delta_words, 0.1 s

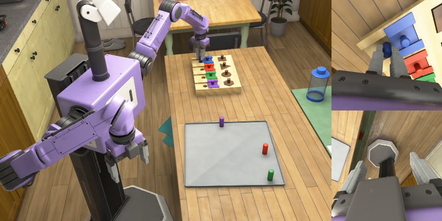R -163 742 677, 0 100 0, -77 0 -63, 94. L 125 1011 1759, 0 100 0, 75 0 -66, 19. Base. Camera 1082, -5 62 78, 100 8 0

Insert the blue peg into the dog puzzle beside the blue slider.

R right 0 L down 9 tipaway 0 close 19
